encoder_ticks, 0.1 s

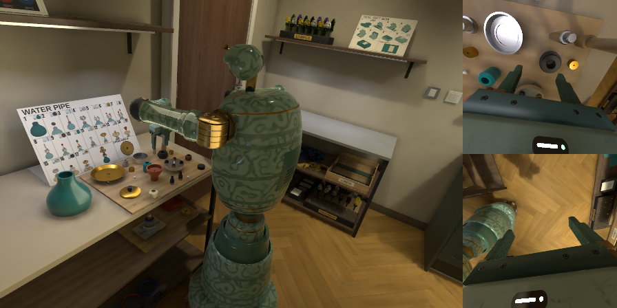R joints 91 14 88 122 53 122 3, 192 -569 175, 0 0 -100, 0 -100 0, 110. L joints 99 9 -105 75 116 -88 86, 549 21 98, 5 0 -100, -10 -99 0, 68. Torso joints 280. Base. Camera -384 918 716, 44 -78 -44, -83 -54 13
3082,2210,3044,3431,2652,3436,2079,110,3178,2152,853,2898,3372,1049,3025,68,280,0,0,2048

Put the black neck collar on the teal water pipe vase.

3082,2210,3044,3432,2651,3436,2079,110,3137,2082,866,2789,3388,1030,2942,68,280,0,0,2048
